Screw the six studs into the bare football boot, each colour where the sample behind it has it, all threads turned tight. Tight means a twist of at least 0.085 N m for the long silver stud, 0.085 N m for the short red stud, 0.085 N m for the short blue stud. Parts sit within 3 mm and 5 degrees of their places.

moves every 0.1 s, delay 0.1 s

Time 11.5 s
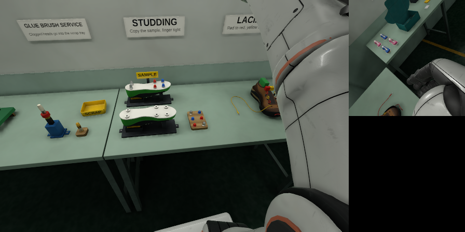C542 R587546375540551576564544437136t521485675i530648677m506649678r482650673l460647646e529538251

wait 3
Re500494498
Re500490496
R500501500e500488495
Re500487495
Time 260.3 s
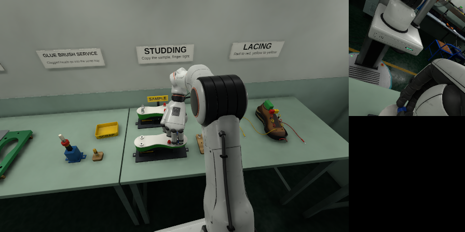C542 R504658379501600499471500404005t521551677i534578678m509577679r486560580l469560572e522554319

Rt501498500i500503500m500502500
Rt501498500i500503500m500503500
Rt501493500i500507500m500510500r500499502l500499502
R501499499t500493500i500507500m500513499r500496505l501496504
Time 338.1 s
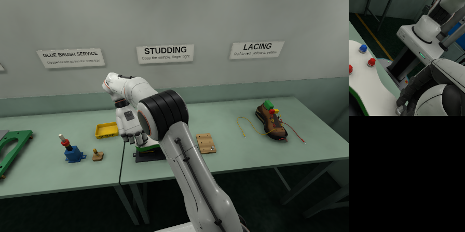C542 R457658376501600500551500414000t514557675i534578678m509572676r486561580l469559573e492567320

hold
Rt508514496i498492497m500495498
R501499498t501502500i500498500m501499500
R501497499t500499500i500501500m501501500
R503497500t500499500i499501500m500502500
R504497501t500499499i499502499m500502499
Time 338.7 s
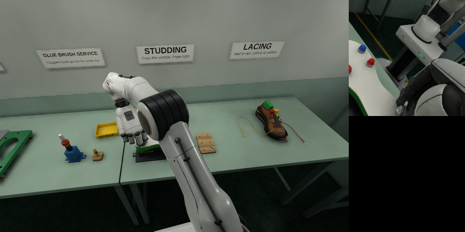C542 R457658376500600500550500414001t514554676i535580679m509573676r486561580l469559573e493566320

Rt501498499i500502499m500503500
Rt504493500i500508500m500512501r500498503l500499502
Rt507490501m500515502r500496505l501496504
Rt507491502i499505501m500515502r500495506l501497507
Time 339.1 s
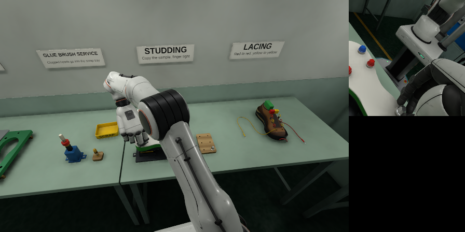C542 R458657376500600500550500413013t516549675i534586678m509581676r486560581l469558574e493566320

Rt504497501m500505501r500499508l501499504
Rm500499501r500500506l501500503
R501498499t500502500m500497500r500501505l501500502
R501494499r500500503l500500502
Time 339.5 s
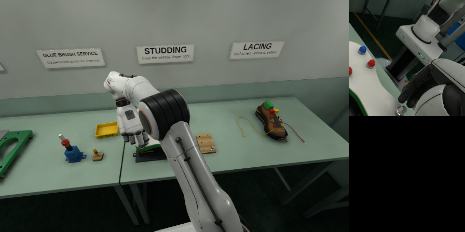C542 R458657376500600500550500413023t521544676i533588679m509589678r486557590l470556580e493566320

R501491499t500501500r500500503l500500502
R501488499l500500503
R505487500500499500500
R516486501500496500500l501500502
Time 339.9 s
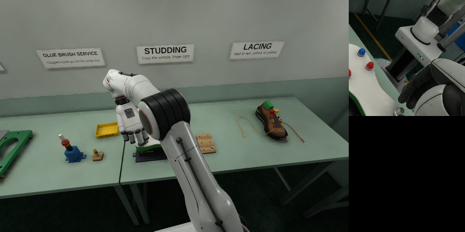C542 R458653376500600500550500413022t521545676i533588679m509588678r486557593l469556583e494565319

R531487502500490500500
R547489504500481500500
R558493506500472500500l500500501
R562497507499466499500
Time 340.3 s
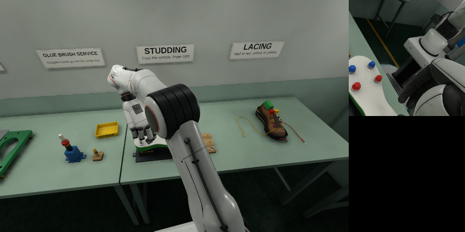C542 R473649378499600500568501426022t521545676i533588679m509588678r486557594l470556584e502556313

R562500507500462498500
R562502507500459498500
R562503506500456498500
R558505506501457498500
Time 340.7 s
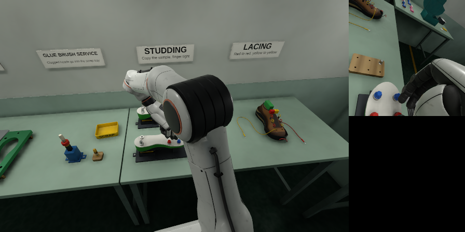C542 R500650381499600499597501477022t521545676i533588679m509588678r486557594l470556585e514544298

R556507506501459499500
R554509505501460499500
R551509504502463499500
R549512504502465499500
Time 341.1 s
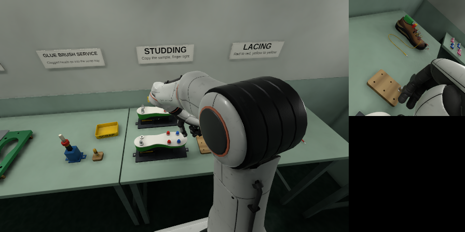C542 R523653385499600498593502537022t521545676i533588679m509588678r486557594l470556585e526538281

R549516504502466499500
R547521504502468499500
R545528504502471499500
R537530503502477499500
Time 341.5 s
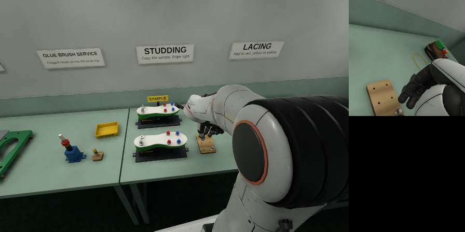C542 R544662387499600498563502578022t521545676i533588679m509588678r486557594l470556585e530537276

R524527501502484499500
R511519500502491499500
R503510500
R501504500501499500500
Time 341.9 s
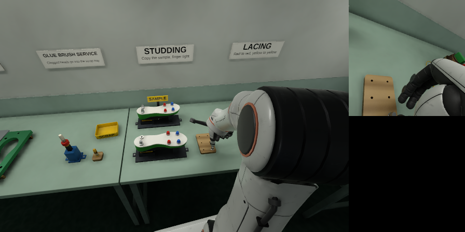C542 R552673388500600499545501589022t521545676i533588679m509588678r486557594l470556585e532538281

hold
hold
hold
R500504499500499500500
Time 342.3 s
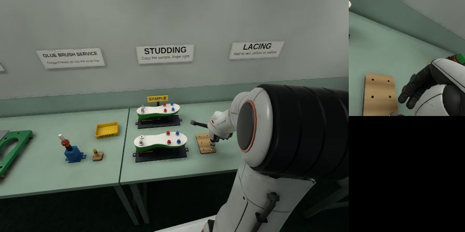C542 R553673388500600500545500589022t521545676i533588679m509588678r486557594l470556585e532538282

R500510499500498500500
R501515500500497500500
R501518500500495500500
R500517499500496500500
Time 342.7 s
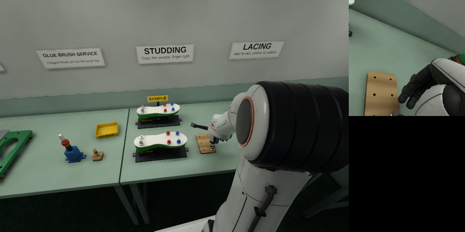C542 R553678388500600500541500591022t521545676i533588679m509588678r486557594l470556585e533539287

R499513499
R499508500
R500505500i500498499
R500502500t500504500i500493499m500495500
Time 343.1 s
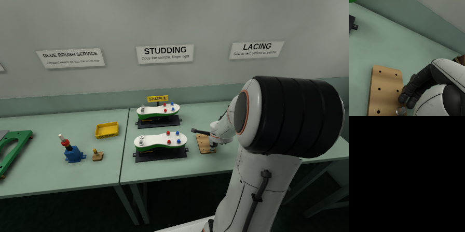C542 R553684388500600500539500592022t521545676i533588679m509588678r486557594l470556585e534540291

Ri500494500
Rt500504500m500495500
Rt500504500i500495500m500495500
Rt500504500i500494500m500495500
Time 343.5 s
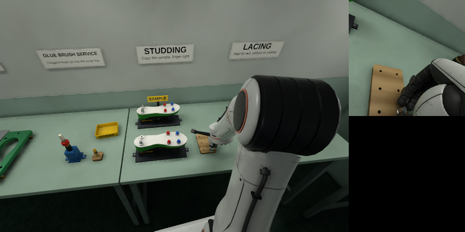C542 R553684388500600500539500592012t521549676i533582678m509583678r486557594l470556585e534540291

Rt500504500i500494500m500495500
Rt500499500m500499500
R500500499t500504499i500498499m500499499r500500499l500500499
Rr500500496l501500496
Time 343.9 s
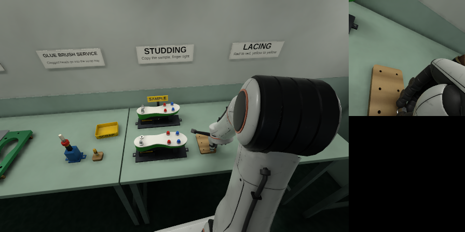C542 R553684388500600500539500592007t521550677i534577679m509579678r486557594l470556585e534540291

Rt501506499i499498499m500497499
Rr500500496l501501496
Rr499501497l500501497
Rr499501497
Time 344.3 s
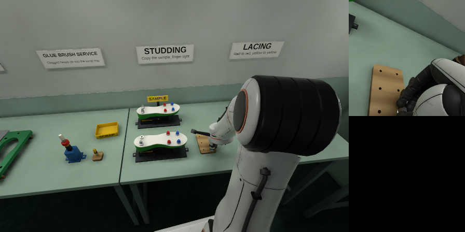C542 R553684388500600500539500592005t521552677i534577678m509579678r486557589l470556580e534540291

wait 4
R500500500
Rr500501499l501500499
hold
hold
R500499500
R500497500
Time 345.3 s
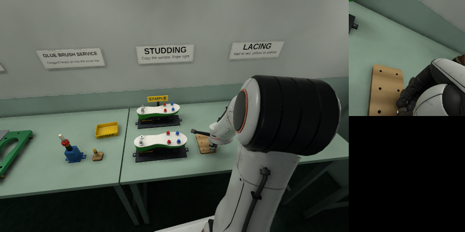C542 R553684388500600500539500592005t521552677i533577678m509579678r486558586l470557578e534540291

R500495500
R500494500
R500492499
R500490499
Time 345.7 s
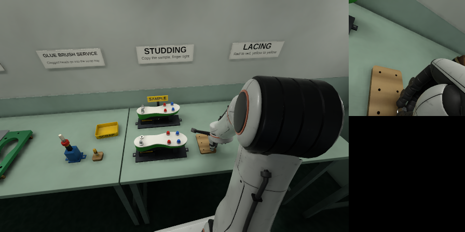C542 R552682388500600500539500592005t521552677i534577678m509579678r486558586l470557578e534540289

R500487499500498500500
R499484499500497500500
R498484500500496500500
R497487499500495500500
